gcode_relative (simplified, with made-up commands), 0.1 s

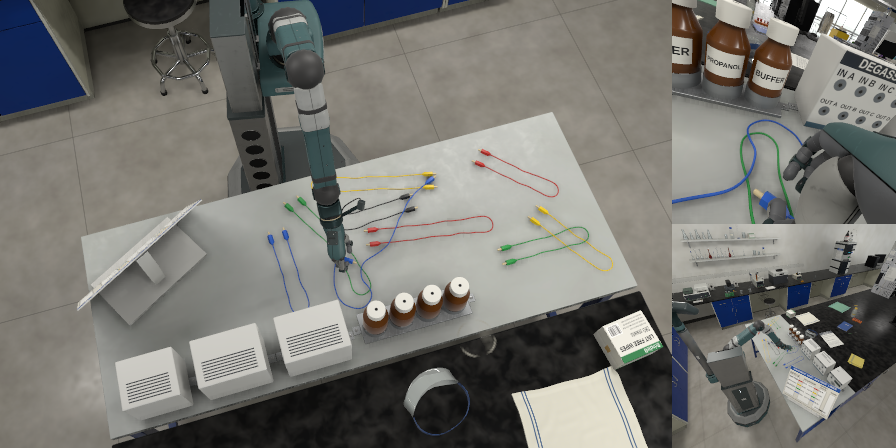R 176 -599 28, 32 -7 -95, -27 -96 -2, 13, tips 17 27 107, 17 67 108, 7 44 74. Base. Camera 134 -1345 1943, 1 41 -91, 100 -8 -3

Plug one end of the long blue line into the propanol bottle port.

G91 G1 X-0.4 Y-0.1 Z3.5 A-0.2 B-0.5 C-0.5 S12.7
